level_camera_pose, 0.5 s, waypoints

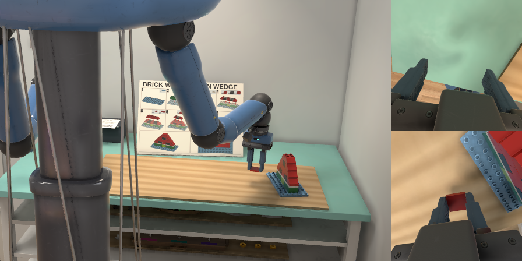R 235 697 1756, 0 100 0, 94 0 -35, 31. L -482 654 1750, 0 100 0, 100 0 4, 94. Base. Camera 767, 1 31 95, 100 -4 0
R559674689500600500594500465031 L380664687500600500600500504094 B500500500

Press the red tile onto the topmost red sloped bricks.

R571654688500600500599500487000
